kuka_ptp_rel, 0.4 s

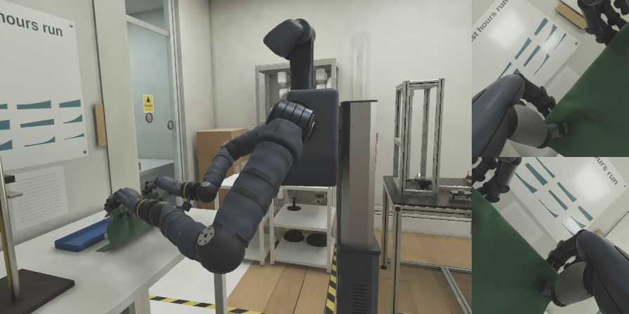R joints 68 15 -108 99 -29 -93 95, 597 7 128, 83 -14 -54, 56 19 81, 20, tips 18 31 125, 19 67 125, 5 64 126, -13 60 122, -28 60 109. L joints 24 44 -47 106 -52 -25 84, 623 163 127, 83 -14 -53, -46 36 -81, 18, tips 23 -26 126, 22 -62 127, 6 -57 127, -13 -50 122, -28 -50 109. Torso joints 786. Base. Camera 1 976 421, 26 -95 -14, -97 -26 -4

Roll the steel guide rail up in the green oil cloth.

R: PTP_REL {A1 -4.46, A2 -0.35, A3 0.96, A4 3.69, A5 5.31, A6 -1.50, A7 -0.56}
R: GRIP(5.5)
L: PTP_REL {A1 0.03, A2 6.36, A3 -6.74, A4 5.39, A5 14.31, A6 -5.19, A7 -6.87}
L: GRIP(2.7)
